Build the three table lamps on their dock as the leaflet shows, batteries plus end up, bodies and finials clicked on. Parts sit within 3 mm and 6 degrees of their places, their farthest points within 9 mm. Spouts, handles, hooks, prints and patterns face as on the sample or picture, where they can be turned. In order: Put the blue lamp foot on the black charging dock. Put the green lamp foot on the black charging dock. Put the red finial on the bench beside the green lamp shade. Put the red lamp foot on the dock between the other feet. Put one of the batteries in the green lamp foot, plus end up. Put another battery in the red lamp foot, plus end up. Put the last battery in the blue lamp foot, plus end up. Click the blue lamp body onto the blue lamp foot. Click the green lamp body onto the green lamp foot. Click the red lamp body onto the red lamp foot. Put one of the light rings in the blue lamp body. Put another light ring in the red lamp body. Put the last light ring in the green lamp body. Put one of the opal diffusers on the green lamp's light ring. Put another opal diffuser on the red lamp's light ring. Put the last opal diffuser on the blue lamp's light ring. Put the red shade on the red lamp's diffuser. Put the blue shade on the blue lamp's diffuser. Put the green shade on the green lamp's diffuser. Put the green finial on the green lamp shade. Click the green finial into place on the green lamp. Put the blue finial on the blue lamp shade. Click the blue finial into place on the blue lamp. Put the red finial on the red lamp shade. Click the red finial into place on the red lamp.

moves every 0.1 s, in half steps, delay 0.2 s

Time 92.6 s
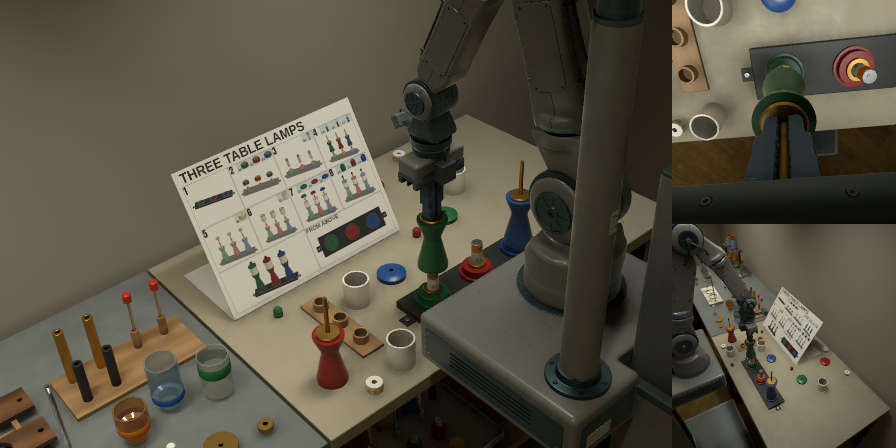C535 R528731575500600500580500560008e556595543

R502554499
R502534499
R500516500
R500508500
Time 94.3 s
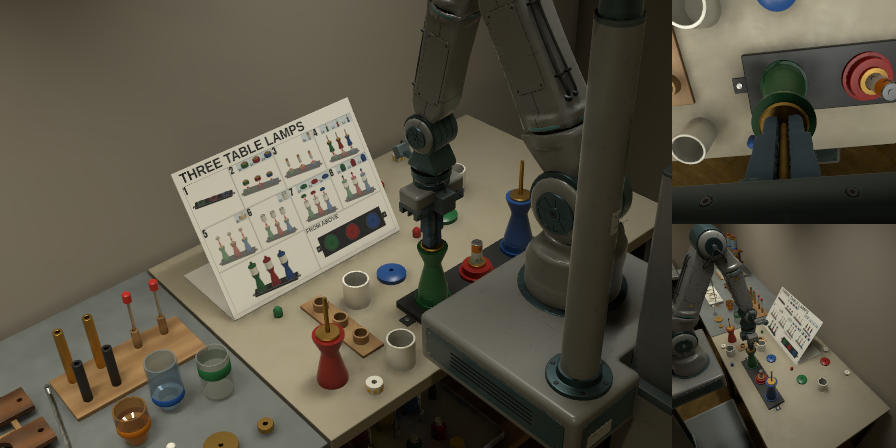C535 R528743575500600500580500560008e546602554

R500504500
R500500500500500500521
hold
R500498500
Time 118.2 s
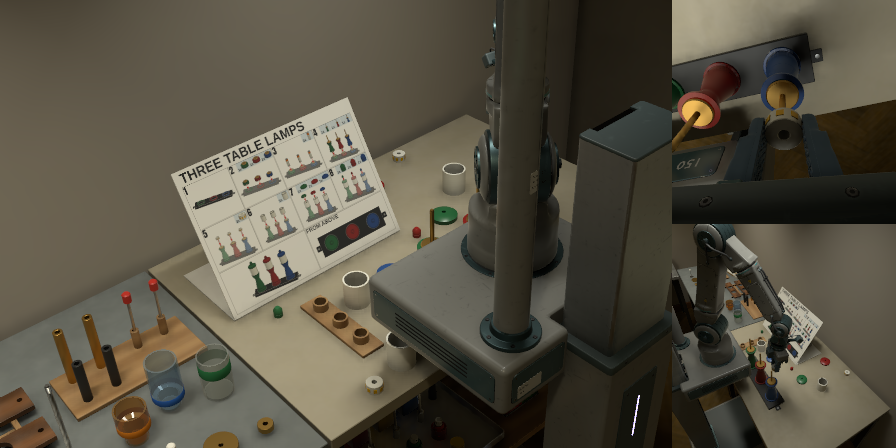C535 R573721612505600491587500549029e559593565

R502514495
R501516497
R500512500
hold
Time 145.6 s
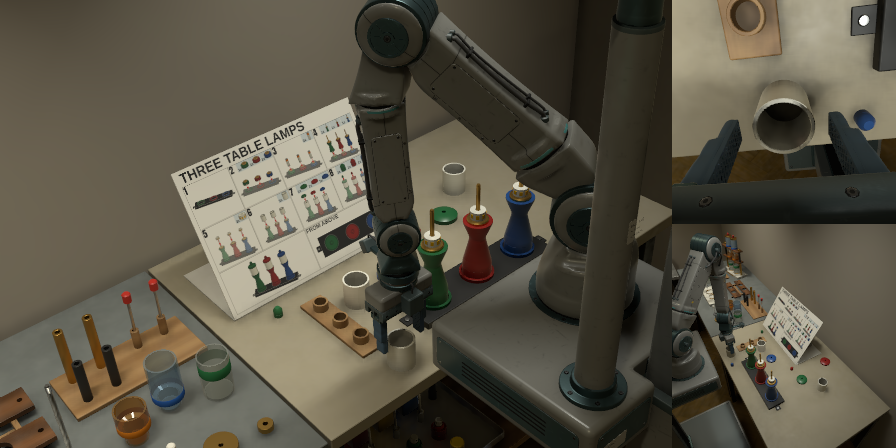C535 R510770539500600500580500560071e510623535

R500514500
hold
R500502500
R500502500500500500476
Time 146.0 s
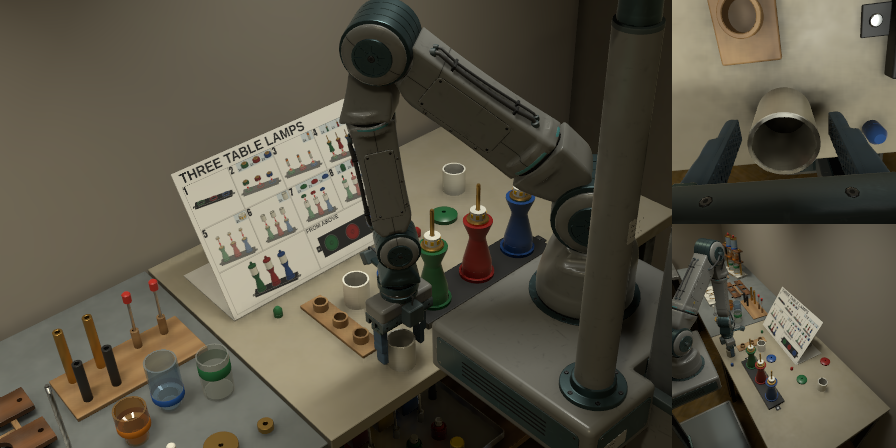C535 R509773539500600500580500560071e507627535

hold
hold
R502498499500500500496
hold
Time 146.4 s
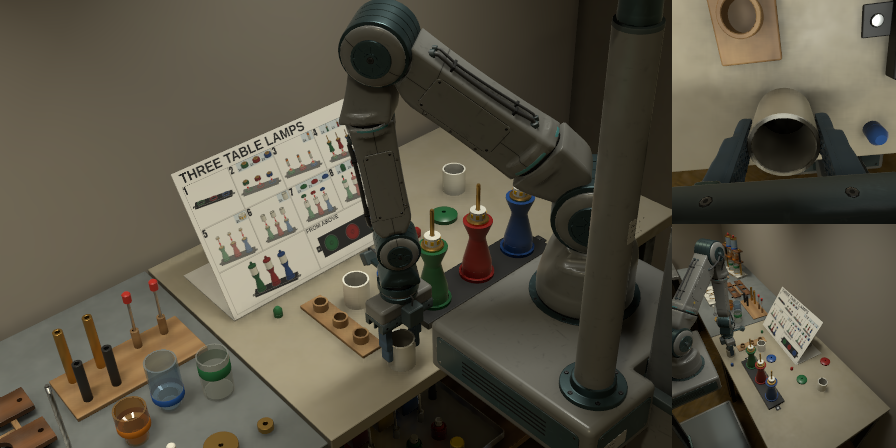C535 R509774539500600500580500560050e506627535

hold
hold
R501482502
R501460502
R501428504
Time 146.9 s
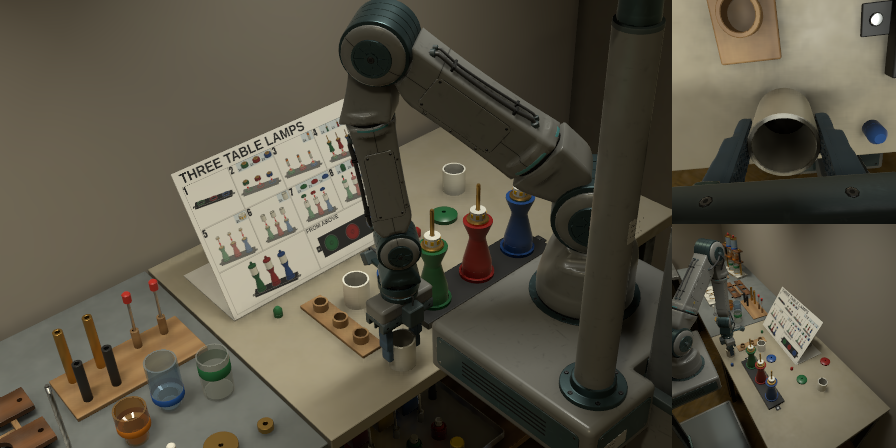C535 R510773539500600500580500560050e508626535

R502406506
R506392511
R510390516
R512392521
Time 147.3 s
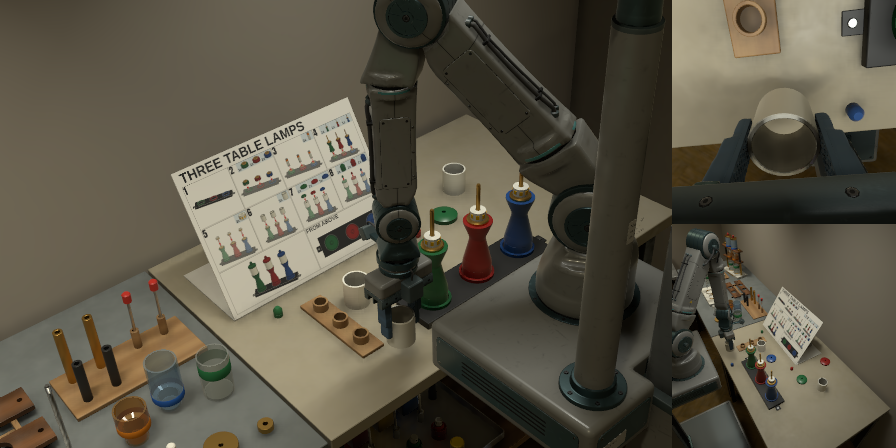C535 R510755540500600500580500560050e526610536

R514394529
R518398540
R524404549498498501500
R530416561
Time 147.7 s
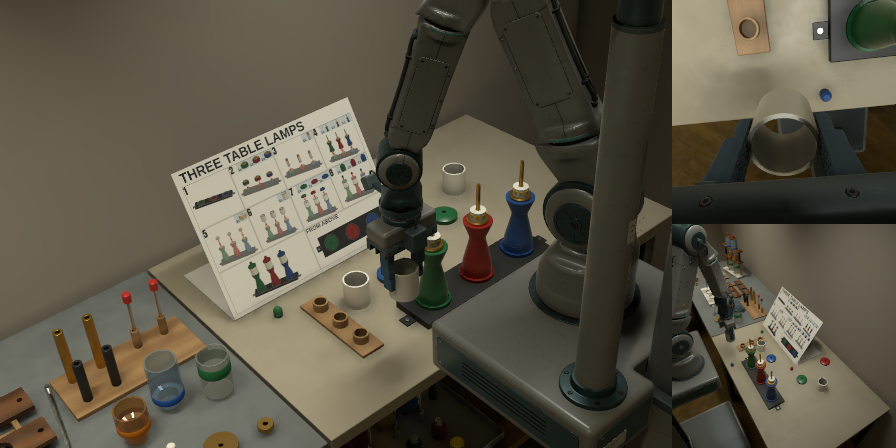C535 R513733546500600501580500560050e553597535

R534426573
R537436582
R541446585
R539464582
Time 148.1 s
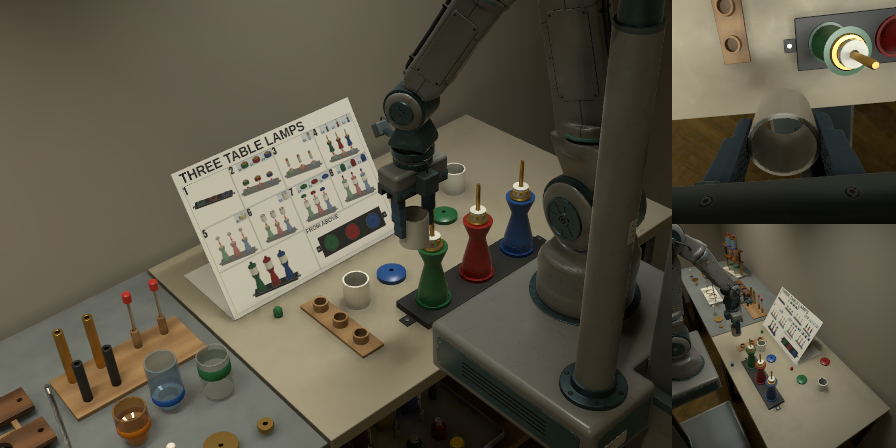C535 R520717560499600500580501560050e567592527

R533482571
R524504549
R514518527
R506518511
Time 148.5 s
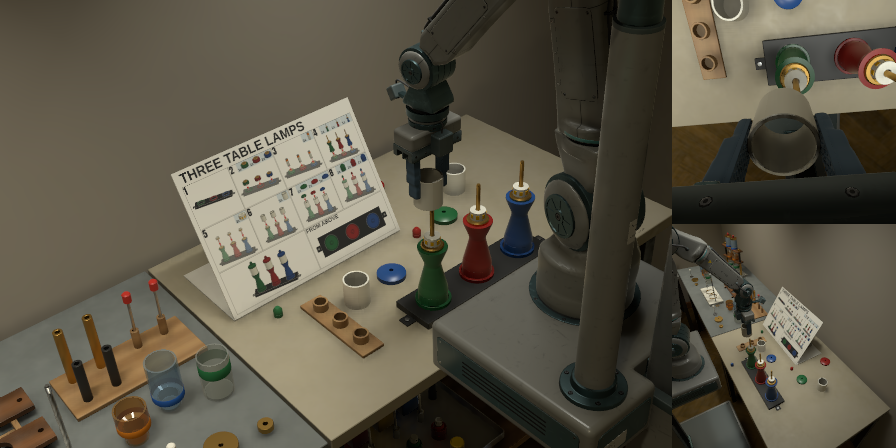C535 R527713574500600499580501560050e569592529

R501510504
R500504500
hold
hold
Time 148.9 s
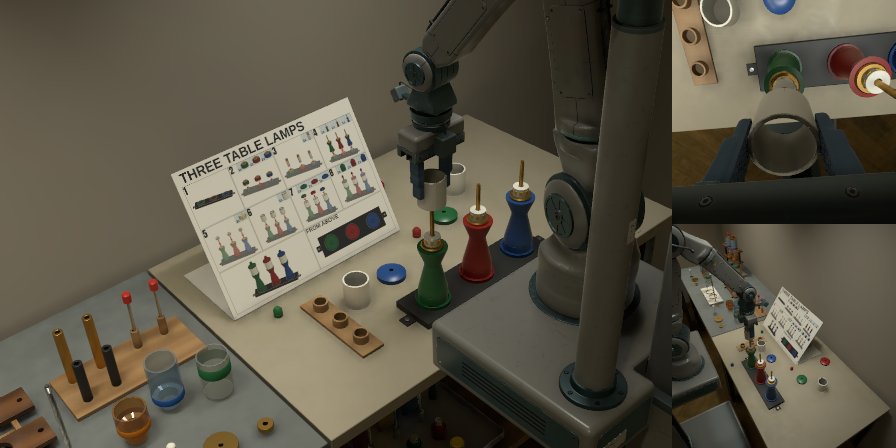C535 R528716576500600500580500560050e568593531

hold
R502518499
R502540499
R500564500
R500578500
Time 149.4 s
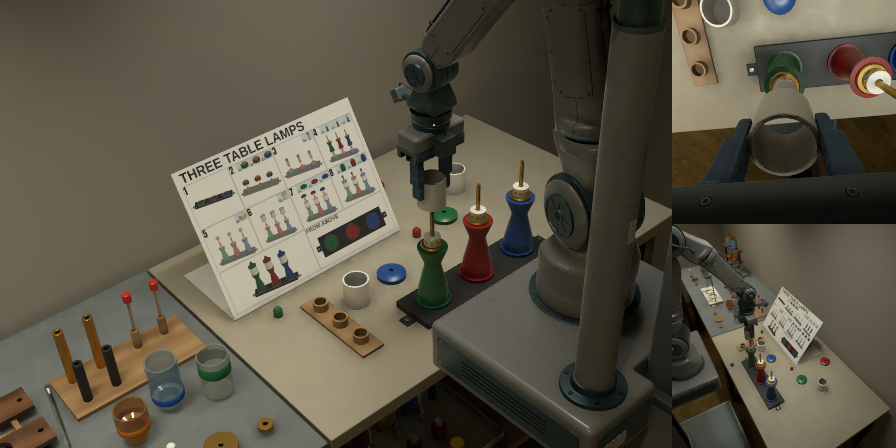C535 R528718575500600500580500560050e567593535

R500578500e466528571
R500566500
R500544500
R500526500
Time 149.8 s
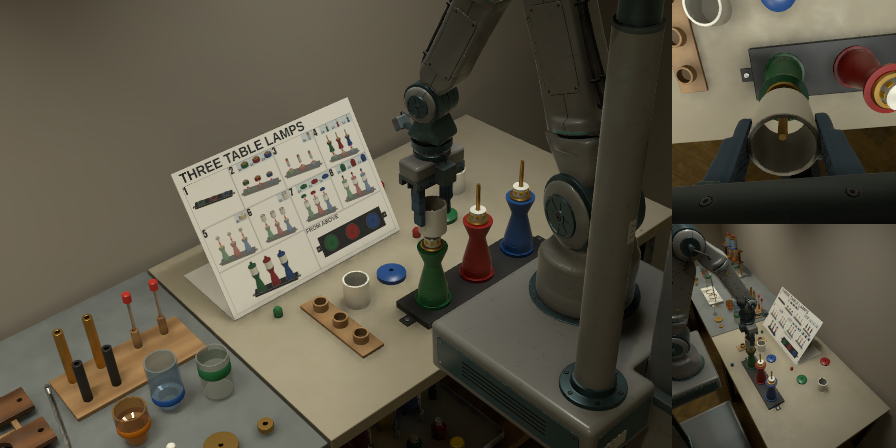C535 R528733575500600499580500560050e560599548

R500514500
R500508500
hold
hold
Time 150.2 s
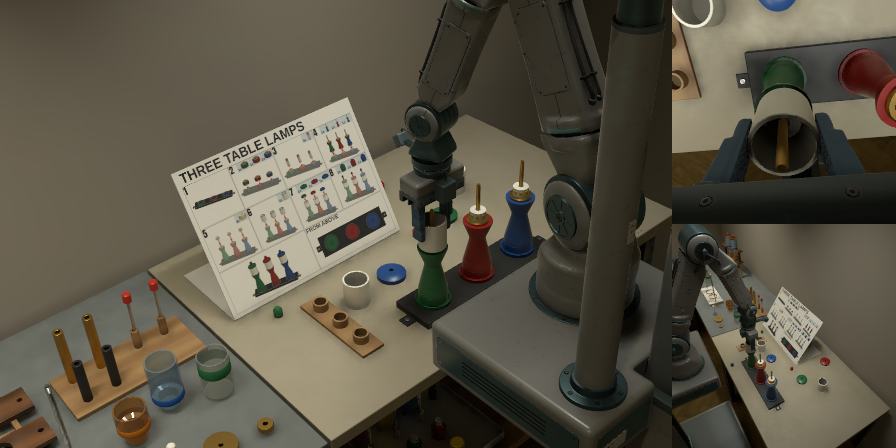C535 R528738576500600500580500560050e557601551

hold
R500500500500500500515
hold
hold
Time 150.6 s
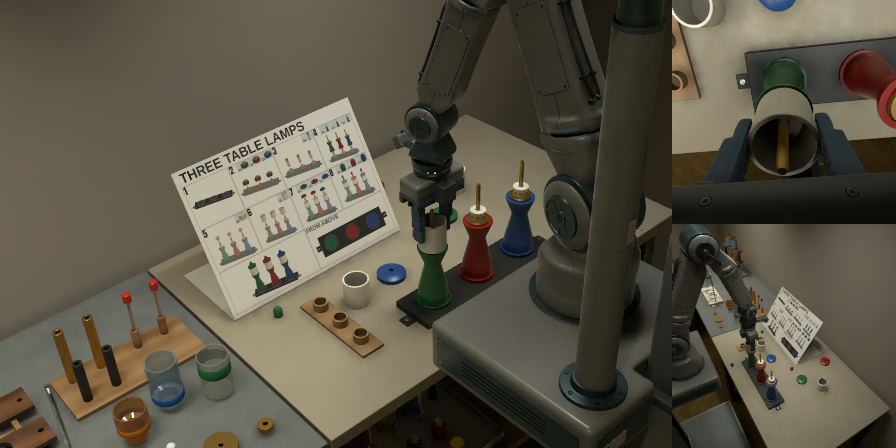C535 R528739575500600500580500560062e557601551

hold
R502498499
R502482499
R500462500
R497442503
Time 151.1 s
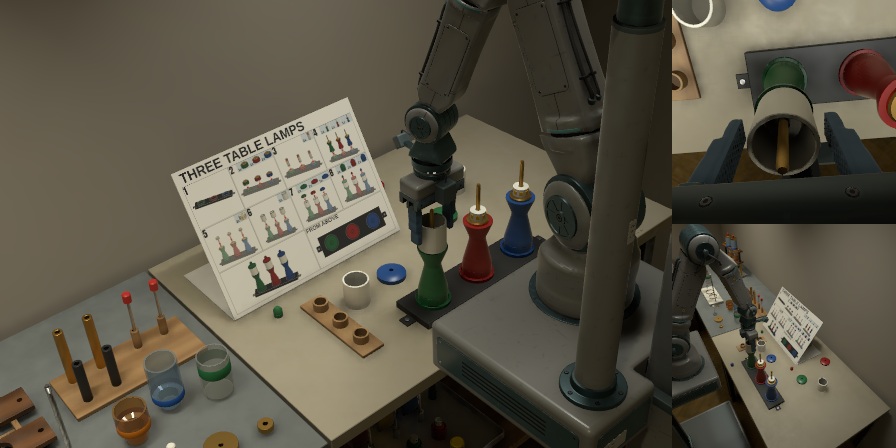C535 R528737575500600500580500560065e558600550

R490440508500500500506
R474462518
R459496529
R442532540
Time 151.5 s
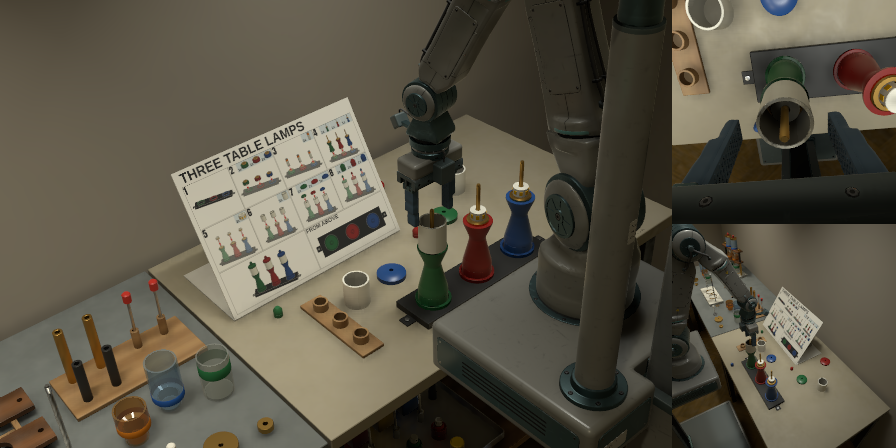C535 R526727577500600500580500560071e563596543

R430558542
R420570532
R417574519
R416574502
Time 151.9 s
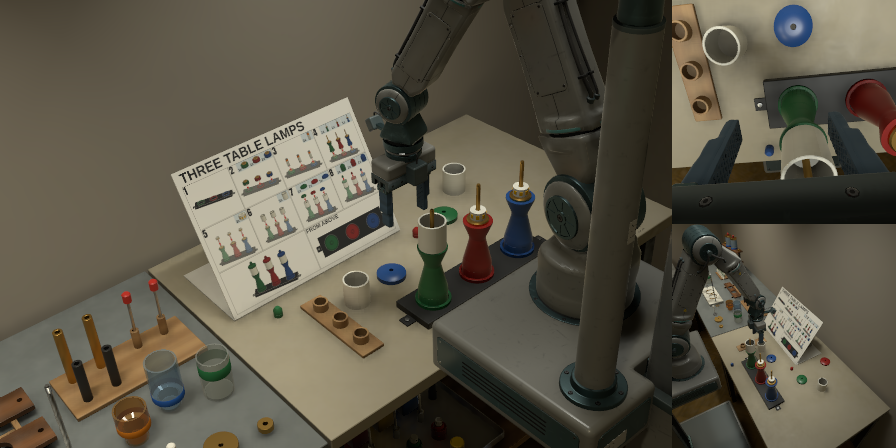C535 R512737585500600499580500560071e551605556

R419574488
R431576484
R449574486
R469562492
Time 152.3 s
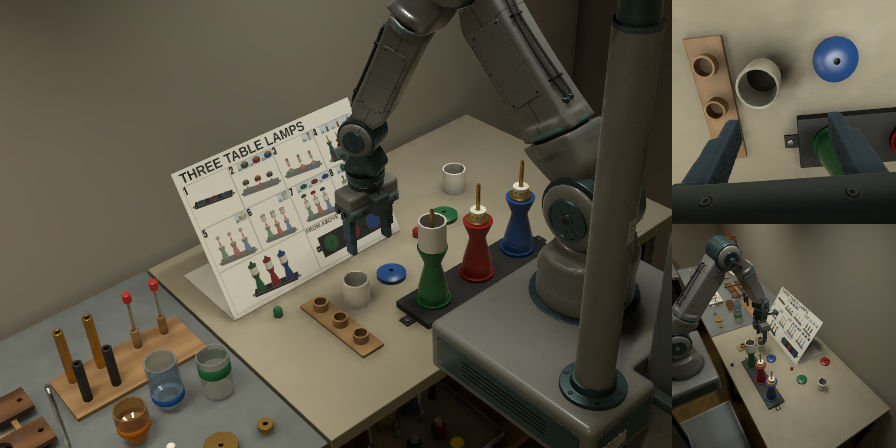C535 R496752584500600500580500560071e534617563

R486544496
R496524499
R500510500
hold
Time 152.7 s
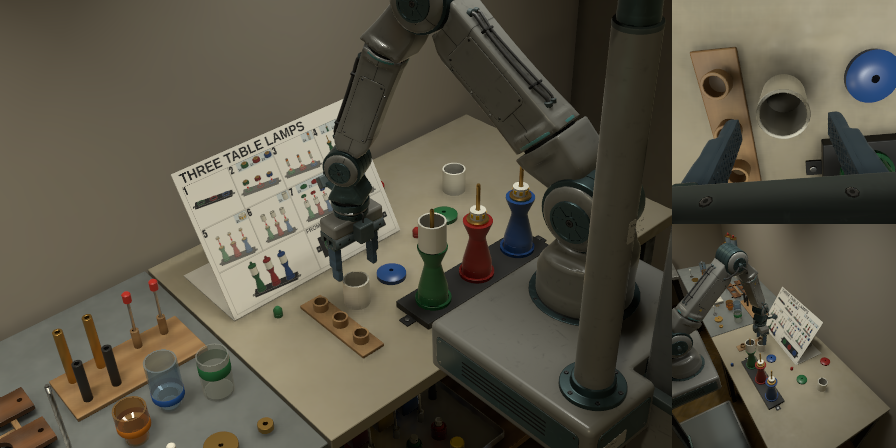C535 R492762583500600500580500560071e526624565

R502500499500502500500
hold
R500500500
R500502500
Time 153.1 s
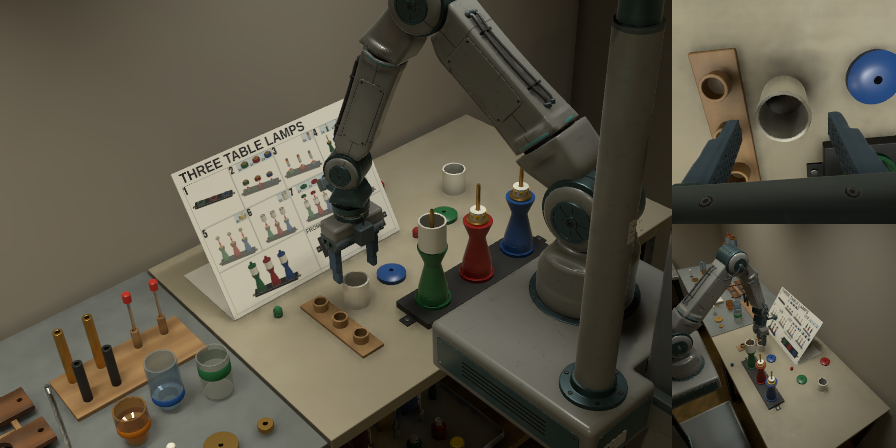C535 R492762583500600500580500560071e526624565

R500512500
R500526500
R500540500
R500548500
R500540500
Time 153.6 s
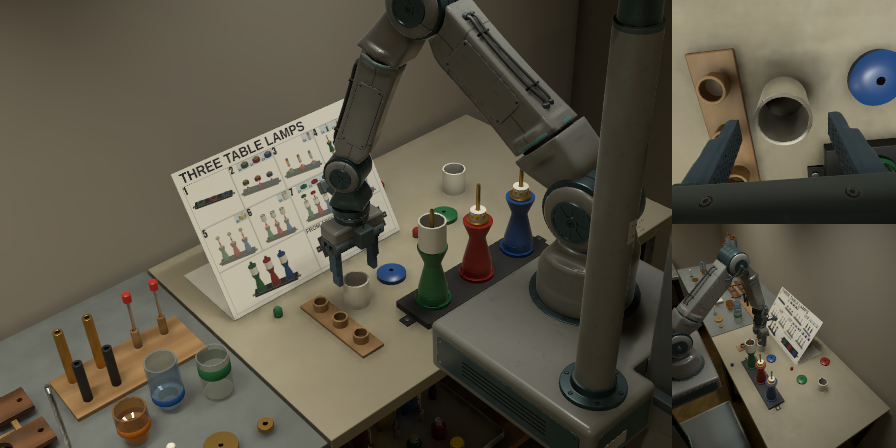C535 R492766583500600500580500560071e524628566

R500528500
R500514500
hold
R500502500
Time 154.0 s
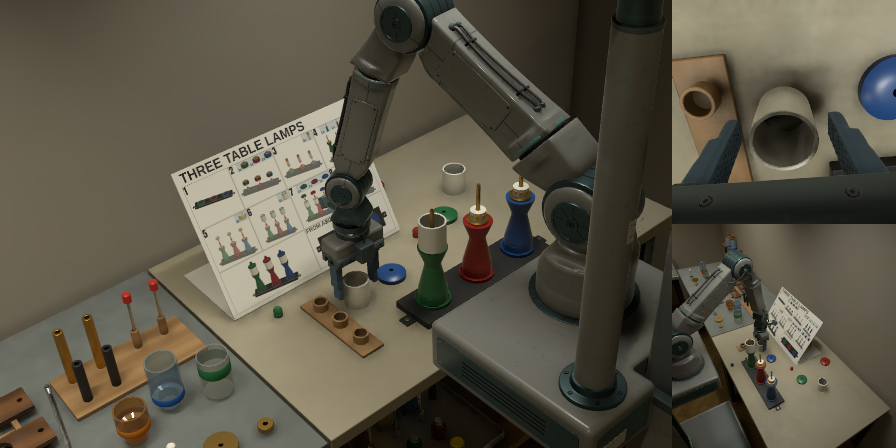C535 R492773583500600500580500560071e520633568

R500500500500500500476
hold
hold
hold
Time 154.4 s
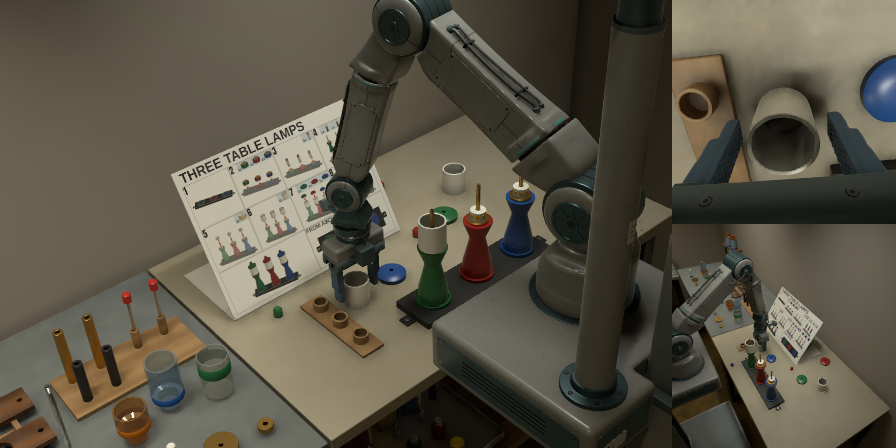C535 R492774583500600500580500560050e520633568

hold
R500500500500500500495
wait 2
R501482502
R505460502
R513432506
R525414510
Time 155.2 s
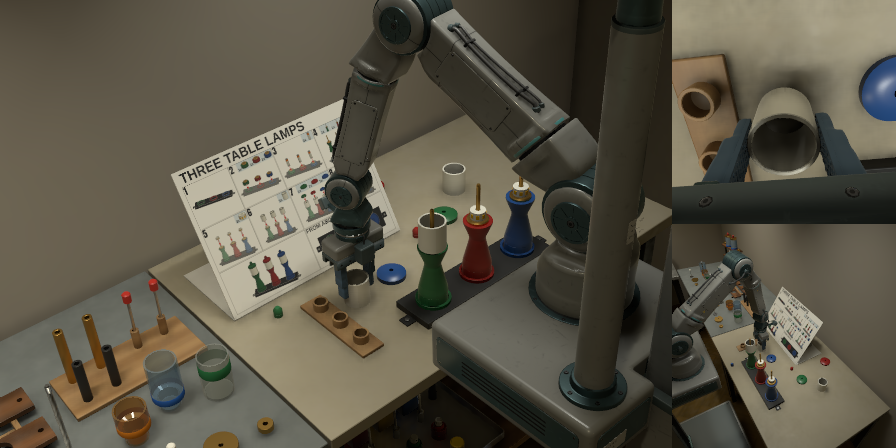C535 R492770583500600500580500560050e522630567

R539406520e580430491
R554410526
R566418532
R571424534
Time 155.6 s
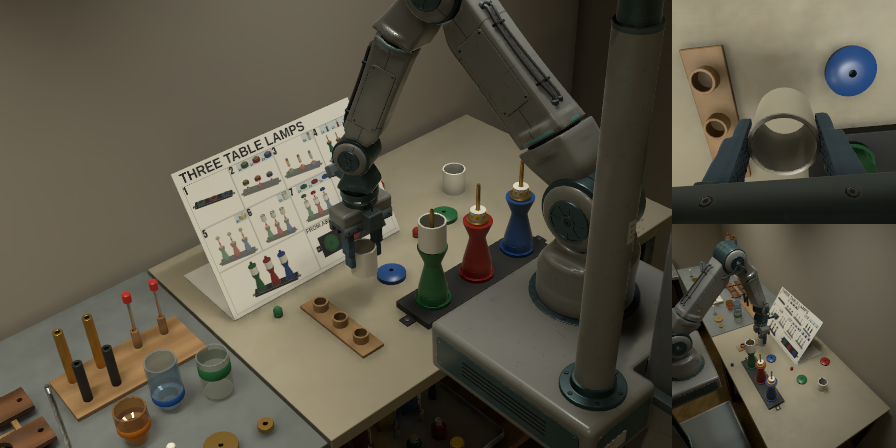C535 R500752586500600500580500560050e537617565

R575428533
R578430530
R580430523500498500500
R584430515
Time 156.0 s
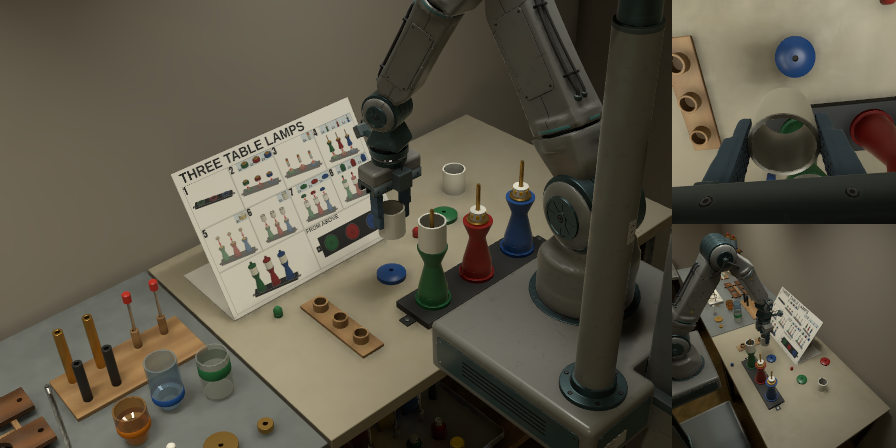C535 R515737593500600500580500560050e554606561

R583428507
R584430502
R584432498
R585438493
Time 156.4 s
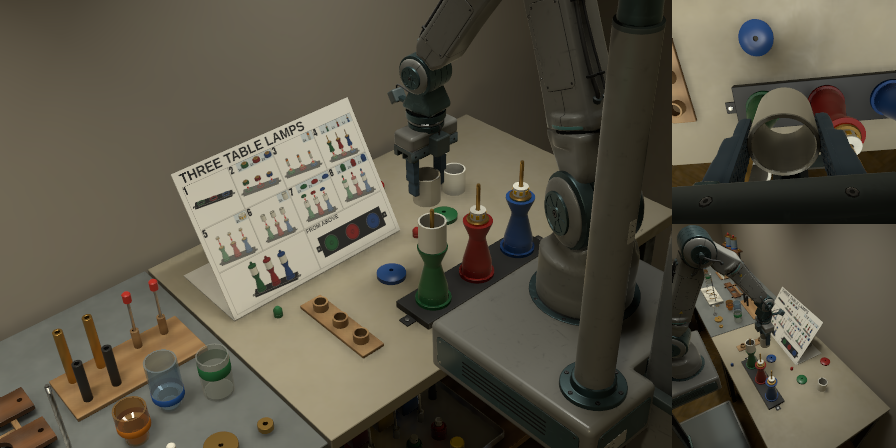C535 R532723595500600500580500560050e568598549

R580454491
R568474493
R545498497
R525516500
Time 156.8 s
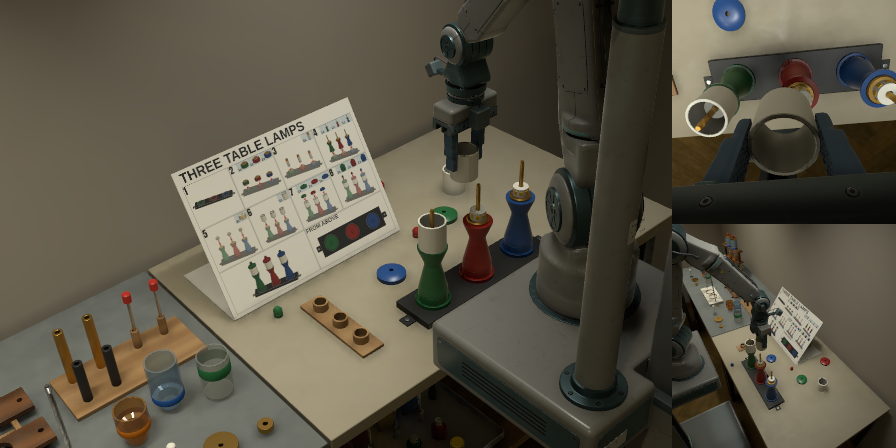C535 R548713593500600500580500560050e574593536

R508518499
R502512499
hold
hold
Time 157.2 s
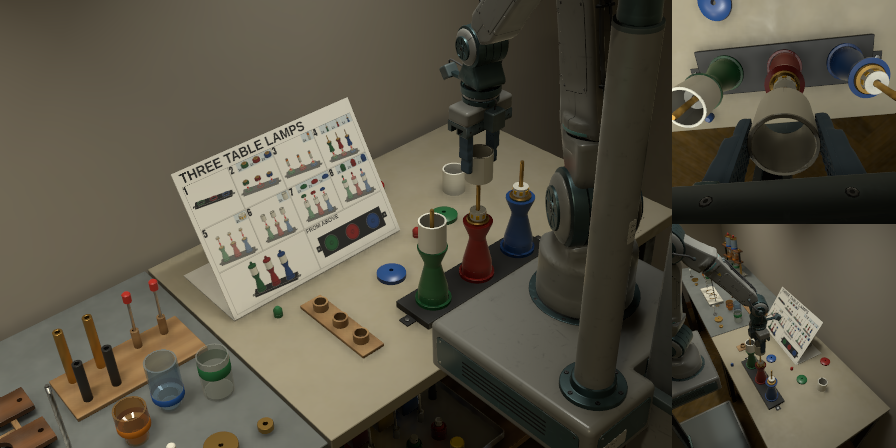C535 R551716593500600500580500560050e575593537

hold
R500518500
R502540499
R502564499
R502578499
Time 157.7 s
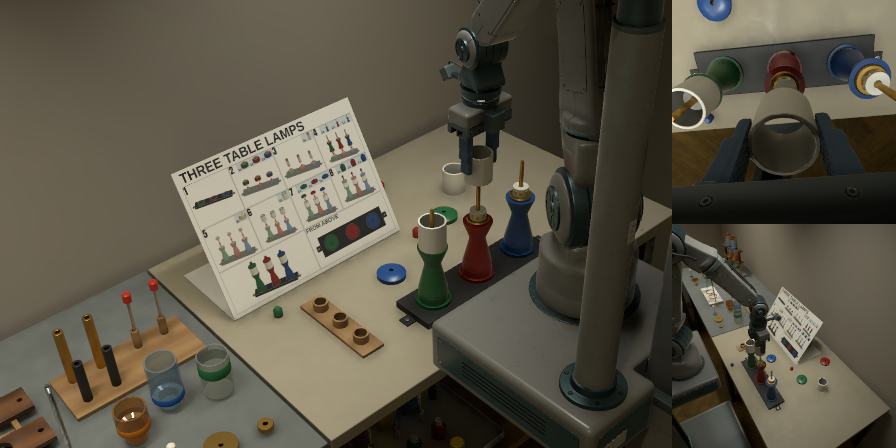C535 R551718593500600500580500560050e574594540

R500576500
R500564500
R499546498
R499530498
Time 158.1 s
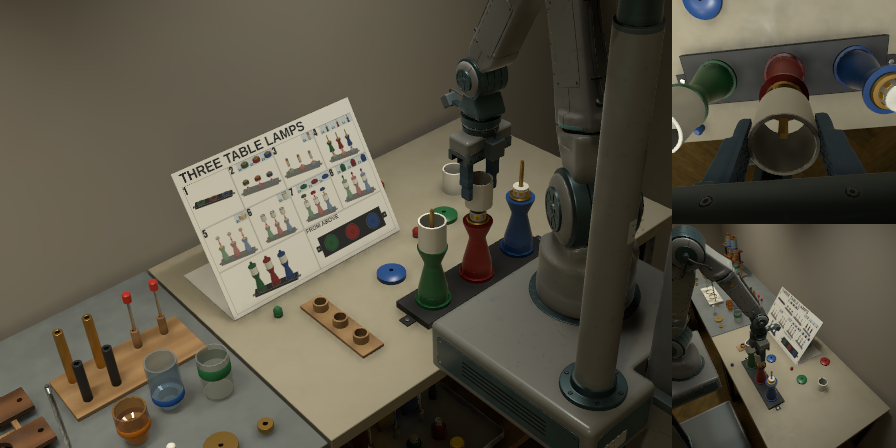C535 R551733593500600499580500560050e572599554

R500514500
R500506500
R500502500
hold
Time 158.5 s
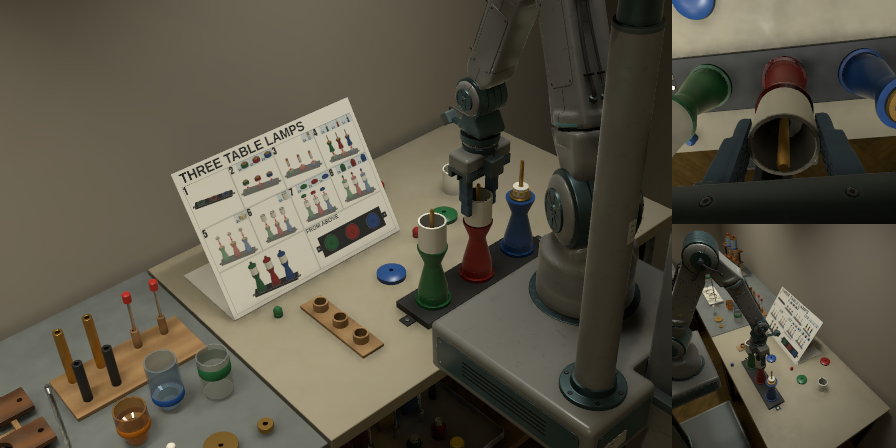C535 R551738593500600500580500560050e570601558

hold
R500500500500500500515
hold
hold
hold
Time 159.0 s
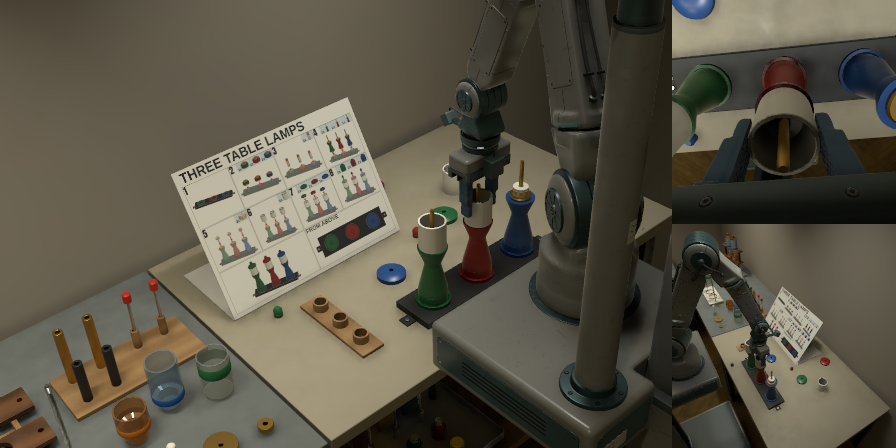C535 R551739592500600499580500560065e570601558

R500490500
R500474500
R501454504
R501440508
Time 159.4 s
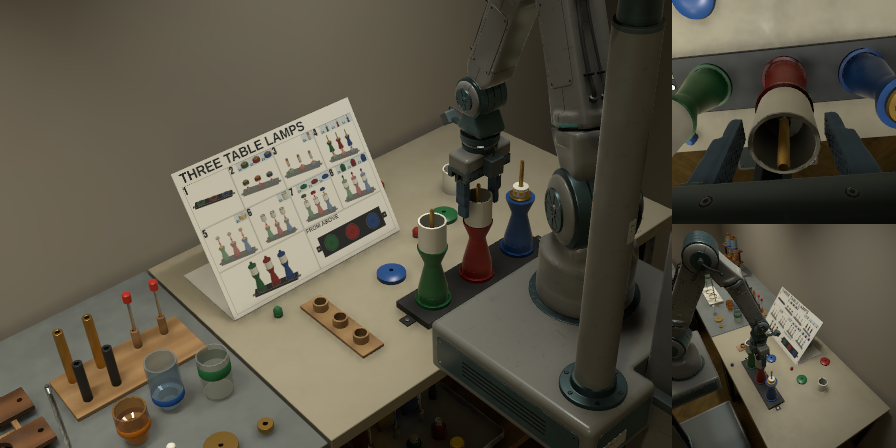C535 R551736593500600499580500560065e571600556

R499446528500500500506
R498468554
R499496581
R500520597
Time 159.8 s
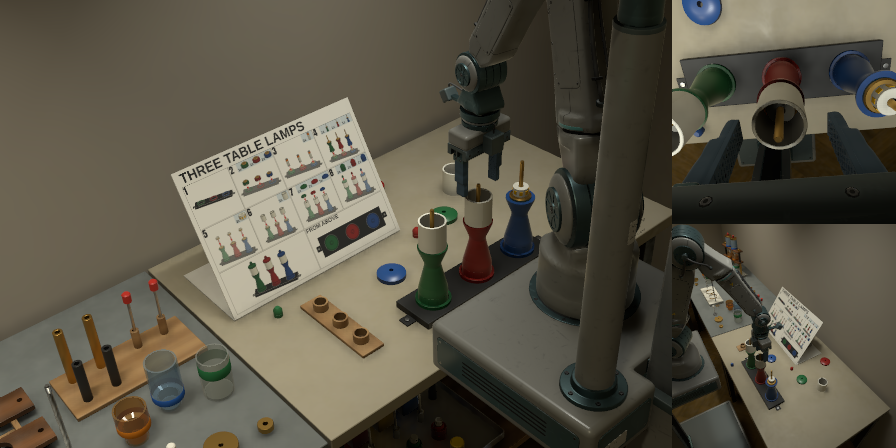C535 R551726598500600500580500560071e573598550

R501534604
R499540606e504552590
R499540606
R499540606503502501500
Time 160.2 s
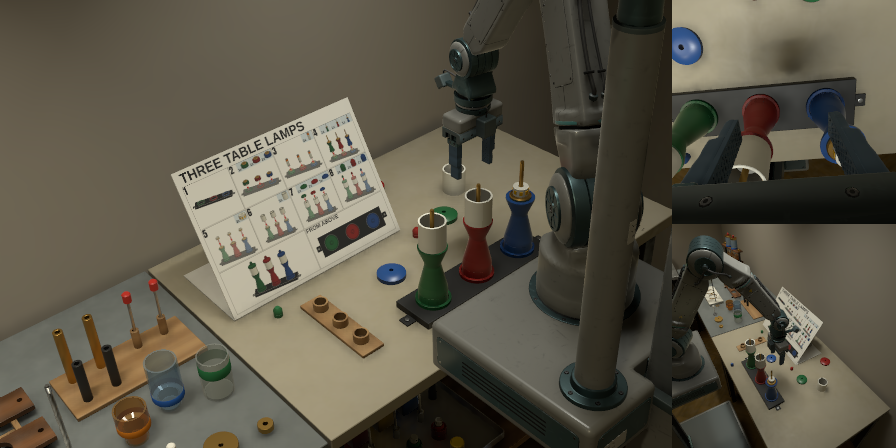C535 R551732618500600499580500560071e573606566

R498542603
R498542603
R499542604
R499540604
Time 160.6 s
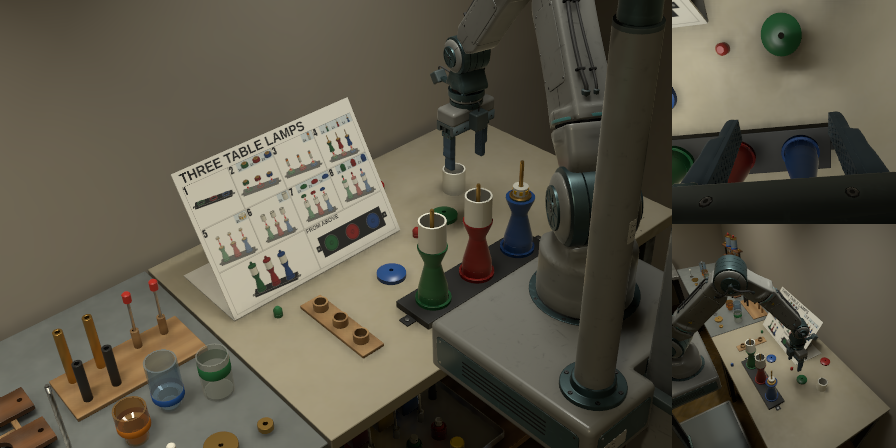C535 R551740640500600499580500560071e573619582

R498542603
R497546601
R499554594
R500560578
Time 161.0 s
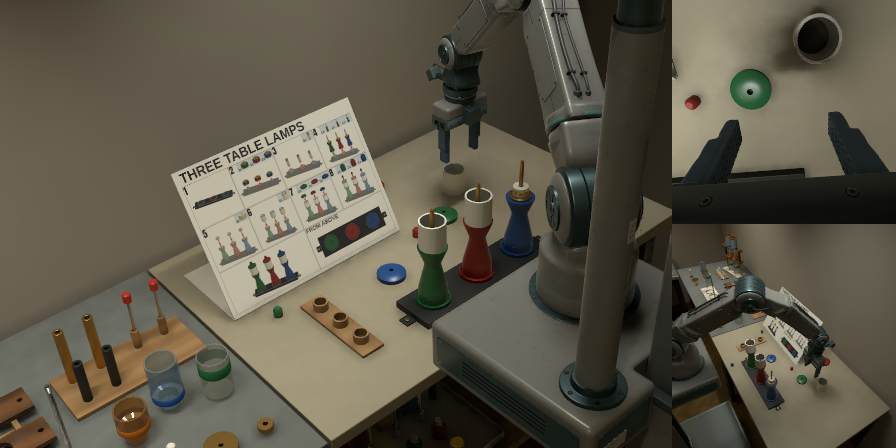C535 R551749661500600499580500560071e572636595

R500556555
R501544532
R501528515
R499516504
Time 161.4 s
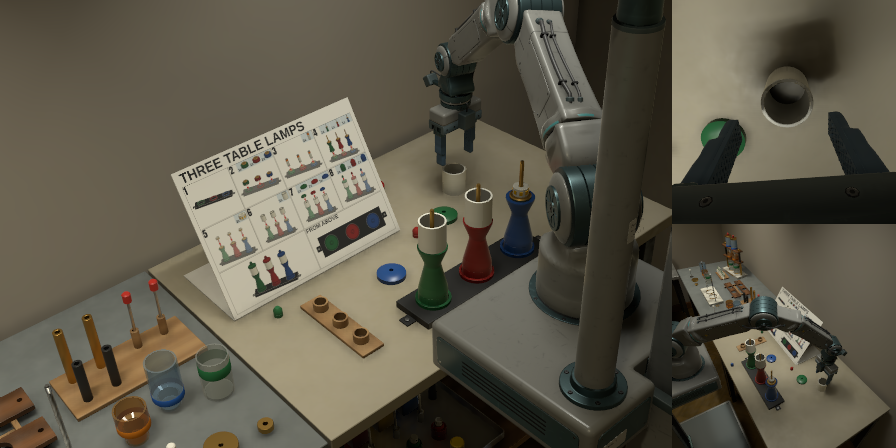C535 R551760673500600500580500560071e571652603

hold
R500502500
hold
hold
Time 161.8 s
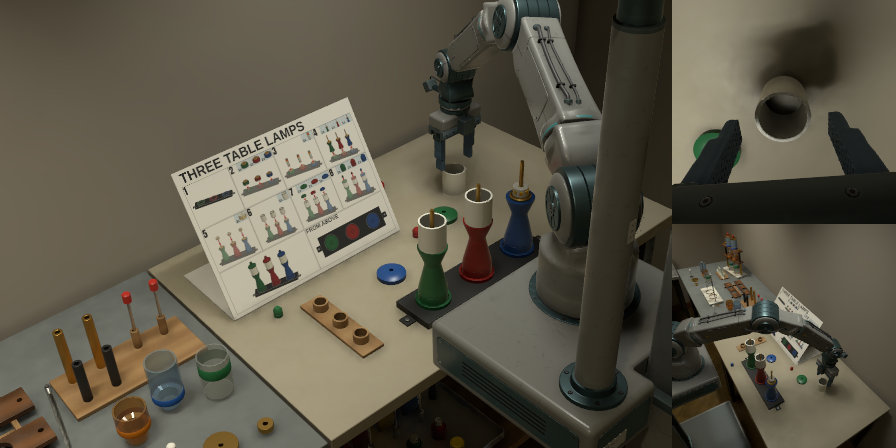C535 R551762673500600500580500560071e571654604

R500512500
R499526498
R499542498
R497548499
R497542499
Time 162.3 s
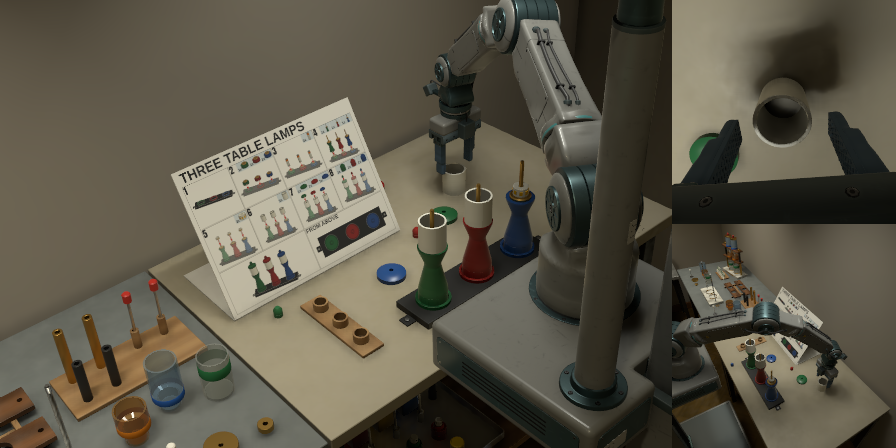C535 R551767673500600500580500560071e570657605

R498528501
R500514500
hold
R500502500
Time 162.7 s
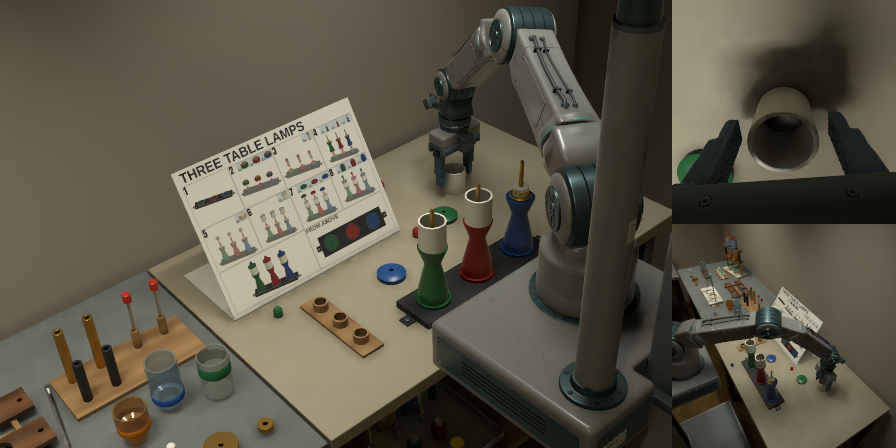C535 R551773673500600500580500560071e570661606

R500500500
R500500500500500500476
hold
hold
hold
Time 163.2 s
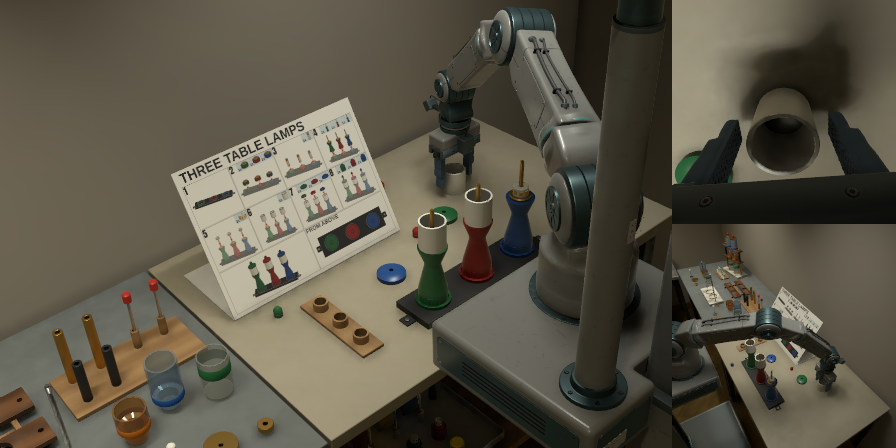C535 R551774673500600500580500560053e570661606

hold
R500500500500500500496
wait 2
R501482497
R502460493
R508430480
R513412464
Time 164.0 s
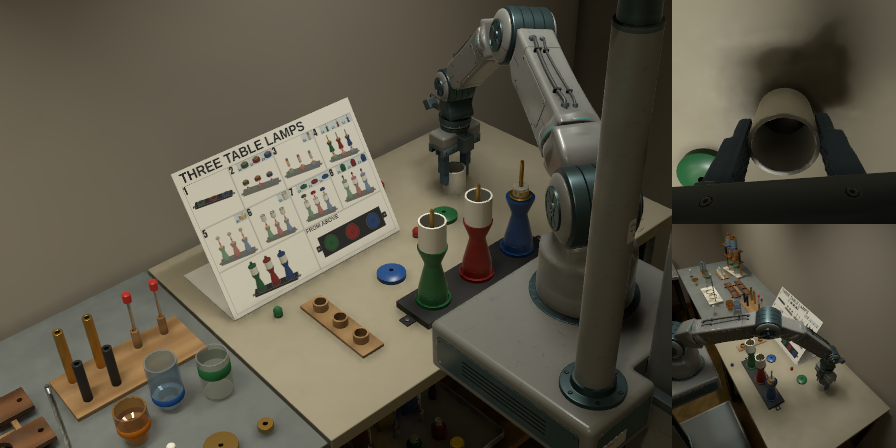C535 R551770673500600500580500560050e570658605

R520404448
R524408436
R527416427
R528422422
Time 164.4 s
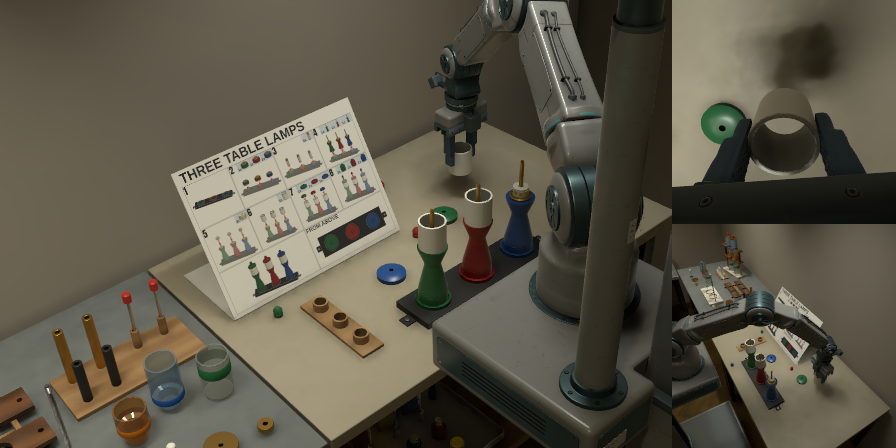C535 R554752663500600501580499560050e573638597

R531426419e530414434
R530428417
R531430415
R531432415
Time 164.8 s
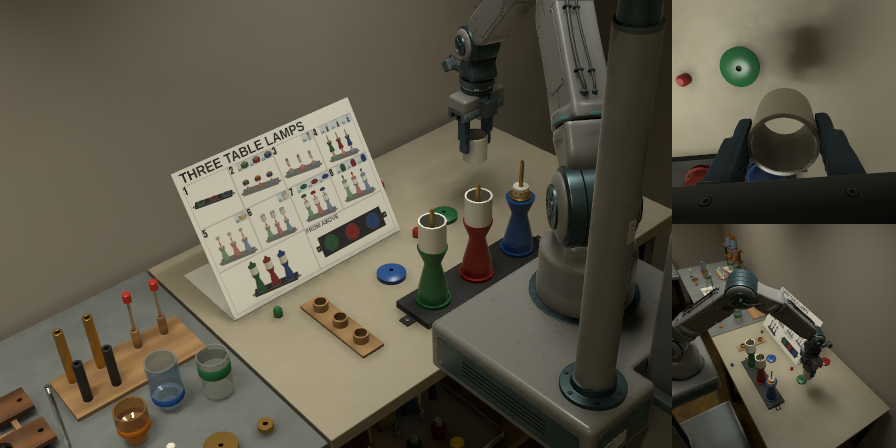C535 R560737647500600501580500560050e579620583

R531432415
R533432414
R533432412
R533438412
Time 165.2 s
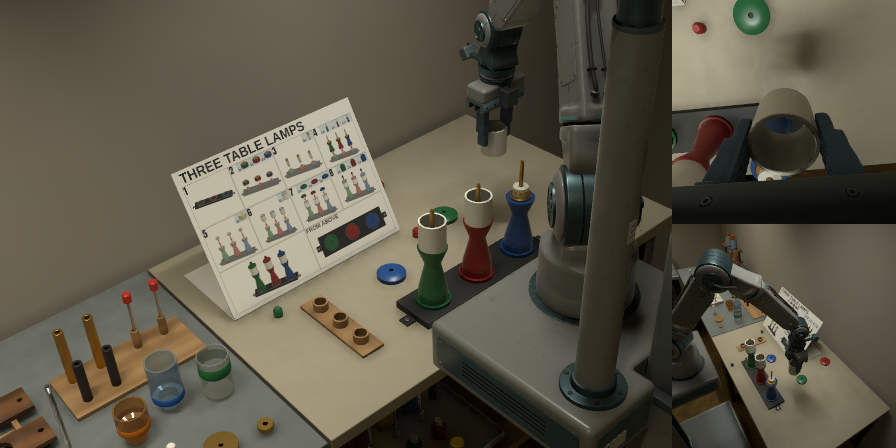C535 R567723630500600501580500560050e582606566

R529452420
R526470429
R519496451
R512514473
